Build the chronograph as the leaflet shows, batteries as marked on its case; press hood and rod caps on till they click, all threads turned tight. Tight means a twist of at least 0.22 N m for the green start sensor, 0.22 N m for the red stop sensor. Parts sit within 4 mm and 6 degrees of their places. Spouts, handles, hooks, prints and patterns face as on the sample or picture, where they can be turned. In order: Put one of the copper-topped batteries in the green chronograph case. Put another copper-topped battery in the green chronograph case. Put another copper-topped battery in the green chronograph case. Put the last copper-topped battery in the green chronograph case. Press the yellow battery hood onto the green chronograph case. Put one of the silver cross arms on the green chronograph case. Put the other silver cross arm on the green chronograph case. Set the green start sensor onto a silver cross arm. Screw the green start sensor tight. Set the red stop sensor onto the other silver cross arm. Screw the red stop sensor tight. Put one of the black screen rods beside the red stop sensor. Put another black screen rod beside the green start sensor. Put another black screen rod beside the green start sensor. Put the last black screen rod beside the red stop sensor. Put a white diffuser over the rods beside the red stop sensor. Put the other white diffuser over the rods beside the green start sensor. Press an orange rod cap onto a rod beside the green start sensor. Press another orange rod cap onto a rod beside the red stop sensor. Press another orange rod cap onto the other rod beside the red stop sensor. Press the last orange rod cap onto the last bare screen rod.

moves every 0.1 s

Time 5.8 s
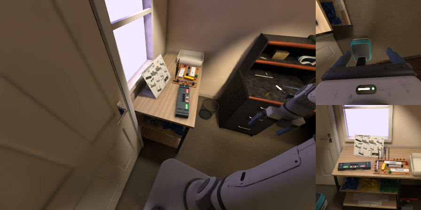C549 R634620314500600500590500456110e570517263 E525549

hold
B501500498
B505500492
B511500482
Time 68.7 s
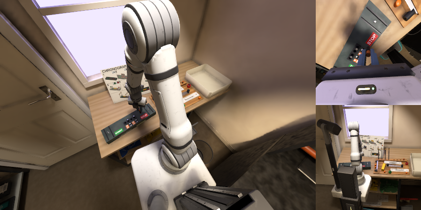C553 R466658354501600500598499478013e496521313 E477554

R452508476
R451509479
R452509481
R458510484
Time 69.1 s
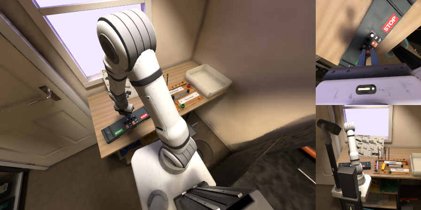C553 R448661346501600500597499477013e484524311 E477554

R469513488
R482514494
R492513498
R498509500
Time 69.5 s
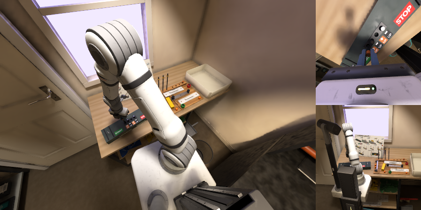C553 R439667342500600500597500477013e476528312 E477554

R500505500
R500502500
R500501500
hold
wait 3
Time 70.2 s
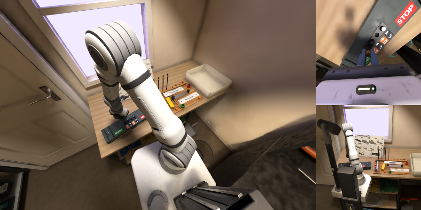C553 R439668342500600500597500477013e475529313 E477554

R500503499
R500507499
R500509499
R500509500
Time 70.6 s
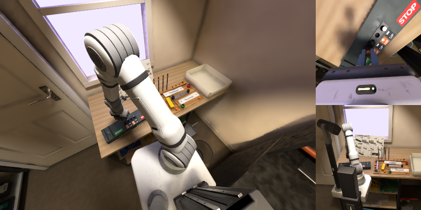C553 R439671342500600500597500477013e474531314 E477554

R500508500
R500506500
hold
R500501500
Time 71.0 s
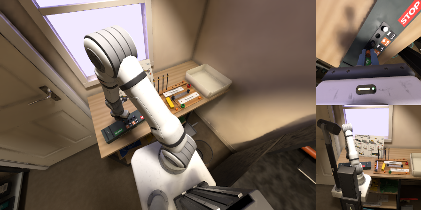C553 R438674342500600500597500477013e472532316 E477554

hold
hold
R500505500
R500511500
R500514500
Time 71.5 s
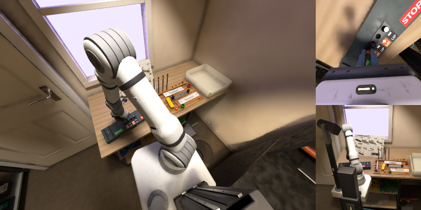C553 R438675342500600500597500477013e470534317 E477554

R500512500500501500510
R501507500500501500509
R500502500500500500500
hold
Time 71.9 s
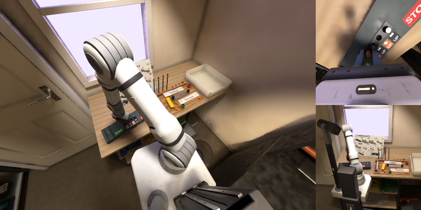C553 R439679342500600500597500476022e468536318 E477554

R500498499
R500491500
R501483501500500500504
R505478503
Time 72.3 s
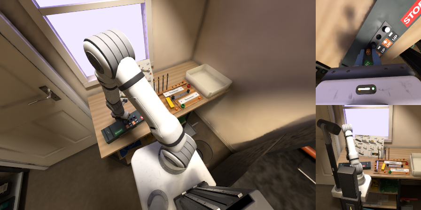C553 R439677342500600500597500477022e471534317 E477554

R511477508
R524485518
R535494526
R541499531
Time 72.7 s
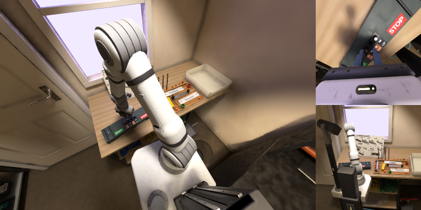C553 R448669349500600500597500477026e480529318 E477554

R543500533500499500500
R544500533
R544500534
R544500534
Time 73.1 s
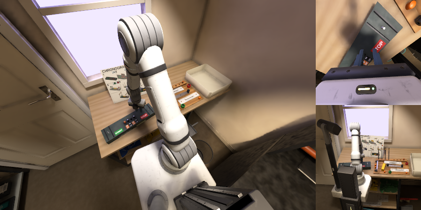C553 R467669363500600499597500477026e490529326 E477554

R544500533
R544500533500499499500
R544500534
R544500534
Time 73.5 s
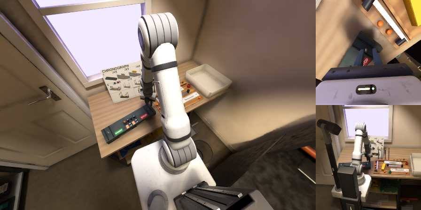C553 R484669376500600499598500478026e501530334 E477554

R544500534
R543500534
R543500533501499499500
R544500533
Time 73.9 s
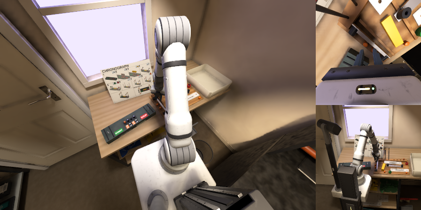C553 R505669392500600500598500479026e512533340 E477554

R544500533
R544500534500500500500
R543500534
R543500533
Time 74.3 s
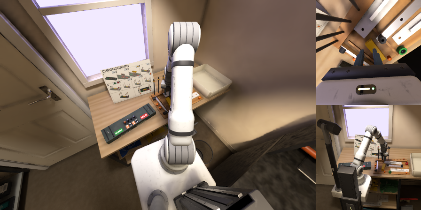C553 R524669406500600499598500479026e522539347 E477554

R543500534
R541500536501499499500
R538500539
R535500542500499500500
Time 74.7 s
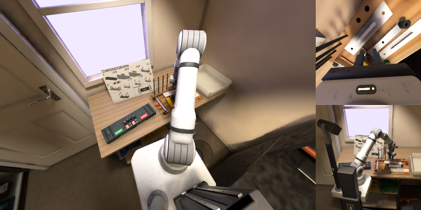C553 R540669419500600500598500480026e531547354 E477554

R533500544
R530500546
R528500546
R528500546
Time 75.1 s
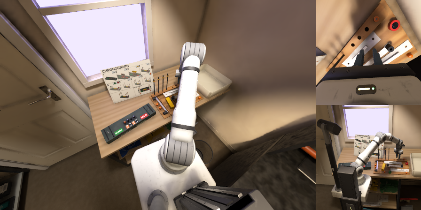C553 R556669441500600499598500481026e539562364 E477554

R527501545
R521504537
R515507526501499499500
R508509514
